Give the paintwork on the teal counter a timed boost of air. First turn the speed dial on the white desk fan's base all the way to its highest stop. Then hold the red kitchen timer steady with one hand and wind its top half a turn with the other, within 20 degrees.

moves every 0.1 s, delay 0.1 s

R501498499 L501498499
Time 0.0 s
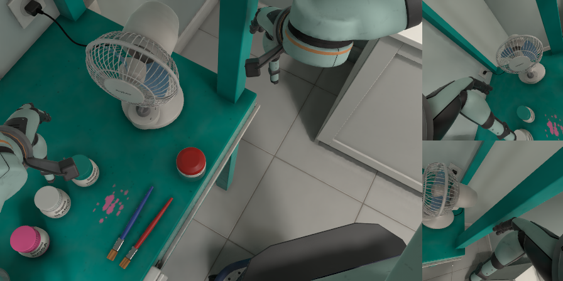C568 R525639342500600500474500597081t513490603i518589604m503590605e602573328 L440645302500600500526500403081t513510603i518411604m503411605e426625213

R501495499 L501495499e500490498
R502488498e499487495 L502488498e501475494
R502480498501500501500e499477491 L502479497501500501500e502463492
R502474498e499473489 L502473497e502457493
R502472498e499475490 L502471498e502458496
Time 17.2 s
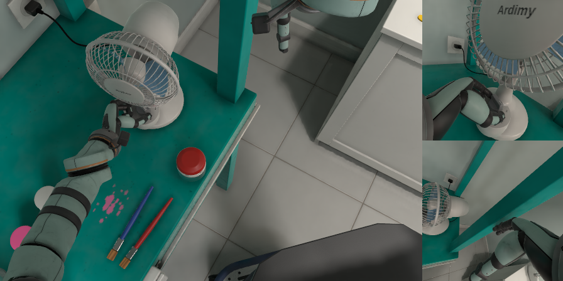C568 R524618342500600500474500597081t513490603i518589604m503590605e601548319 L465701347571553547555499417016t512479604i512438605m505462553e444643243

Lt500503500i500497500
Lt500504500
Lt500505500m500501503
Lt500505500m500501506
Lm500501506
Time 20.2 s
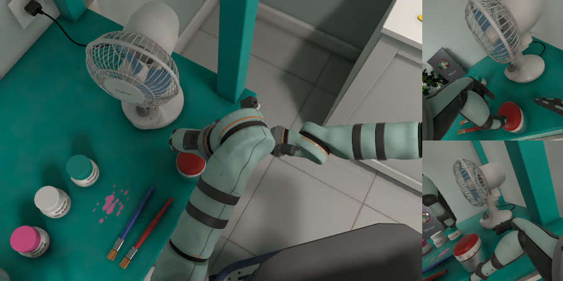C568 R506703324418533454451500587081t513490603i518589604m503590605e614653307 L493685317503599512599499483025t512486604i512435605m505464562e485669245

hold
L500499499
hold
R501497499
R501497498
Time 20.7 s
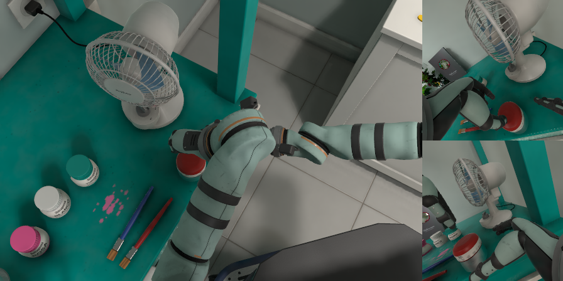C568 R506703324418533454451500587081t513490603i518589604m503590605e613653307 L493685317502599512599500484025t512486604i512435605m505464562e486669245

hold
hold
hold
hold
Lt501502501i501497501m500500502
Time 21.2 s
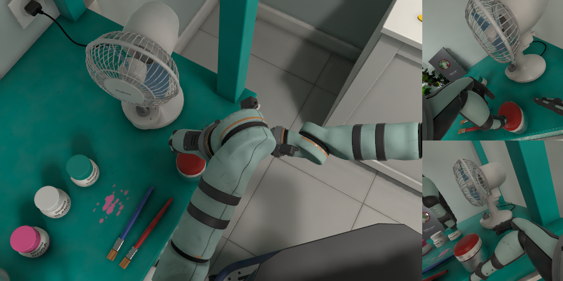C568 R506703324418533454451500587081t513490603i518589604m503590605e614653307 L493685317502599512599500484025t512486604i512435605m505464562e486669245

Lt500509501i502490501m499499514
Lt500517501i503482501m498484533
Lt500520499i504482499m498456539
Lt501516498i504487498m499453528
Lm500463510
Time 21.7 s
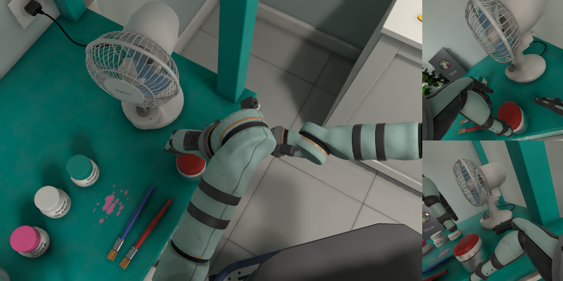C568 R506703324418533454451500587081t513490603i518589604m503590605e614653307 L493685317502599512599500484056t512502605i515417606m504449595e486669245

Li501497499m500481500
Lm500492499
hold
hold
hold
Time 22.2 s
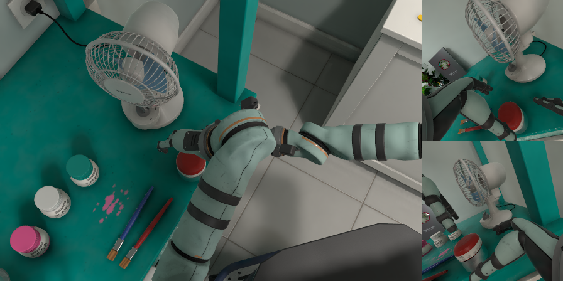C568 R506703324418533454451500587081t513490603i518589604m503590605e614653307 L493685317502599512599500484081t513510603i518412605m503411605e486669245

hold
hold
hold
hold
hold
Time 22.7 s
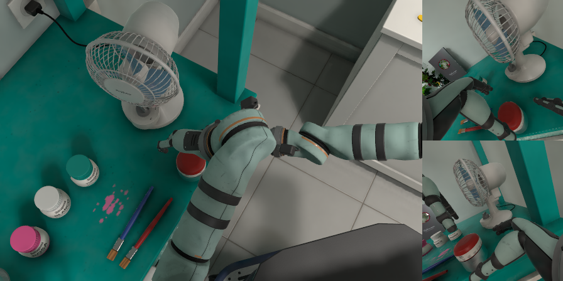C568 R506703324418533454451500587081t513490603i518589604m503590605e614653307 L493685317502599512599500484081t513510603i518412605m503411605e486669245

hold
hold
hold
hold
hold
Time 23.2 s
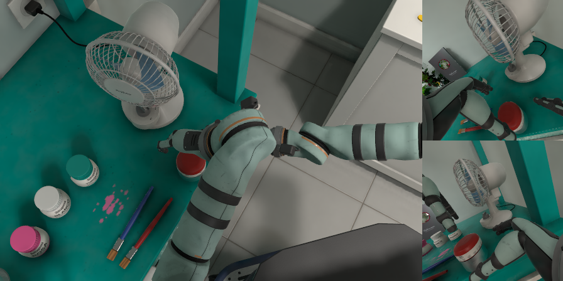C568 R506703324418533454451500587081t513490603i518589604m503590605e614653307 L493685317502599512599500484081t513510603i518412605m503411605e486669245

hold
hold
hold
hold
hold
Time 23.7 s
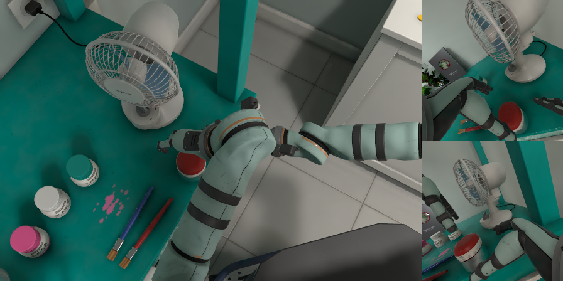C568 R506703324418533454451500587081t513490603i518589604m503590605e614653307 L493685317502599512599500484081t513510603i518412605m503411605e486669245

hold
hold
hold
hold
hold
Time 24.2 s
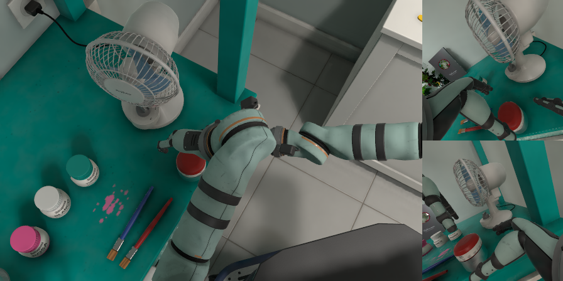C568 R506703324418533454451500587081t513490603i518589604m503590605e614653307 L493685317502599512599500484081t513510603i518412605m503411605e486669245

hold
hold
hold
hold
hold
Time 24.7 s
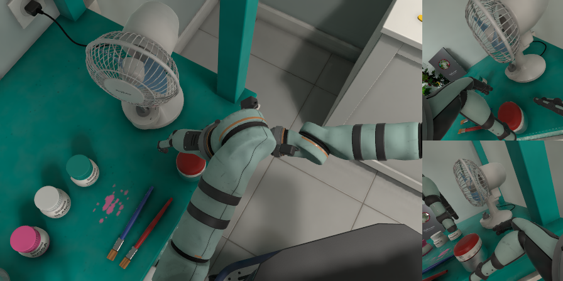C568 R506703324418533454451500587081t513490603i518589604m503590605e614653307 L493685317502599512599500484081t513510603i518412605m503411605e486669245

hold
hold
hold
hold
hold
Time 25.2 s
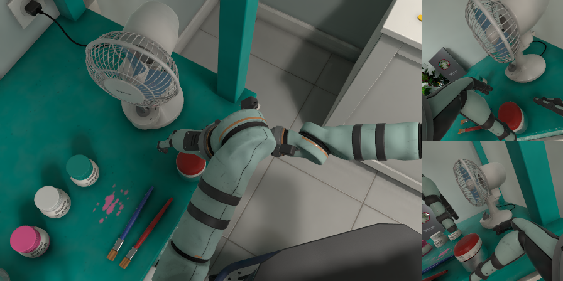C568 R506703324418533454451500587081t513490603i518589604m503590605e614653307 L493685317502599512599500484081t513510603i518412605m503411605e486669245

hold
hold
hold
hold
hold
